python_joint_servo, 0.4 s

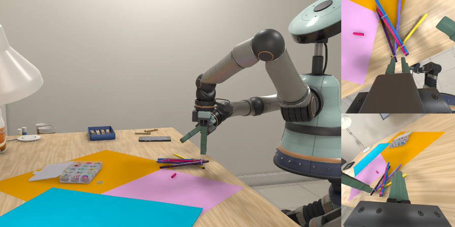R joints 74 -1 -84 88 -138 33 70, 443 272 69, 33 86 -39, 67 -50 -54, 0. L joints -6 132 1 125 123 -61 50, 331 340 60, 2 0 -100, 36 -93 1, 16. Torso joints 130. Camera -229 1531 417, 49 -85 -17, -87 -50 0
right.servo_j([1.285, -0.016, -1.466, 1.530, -2.412, 0.577, 1.226])
right.gripper.move(0.000)
left.servo_j([-0.113, 2.312, 0.010, 2.176, 2.147, -1.065, 0.872])
left.gripper.move(0.016)
torso.move(0.130)

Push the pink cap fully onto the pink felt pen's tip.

right.servo_j([1.357, -0.073, -1.573, 1.448, -2.400, 0.453, 1.024])
left.servo_j([-0.174, 2.312, -0.008, 2.117, 2.237, -1.104, 0.977])
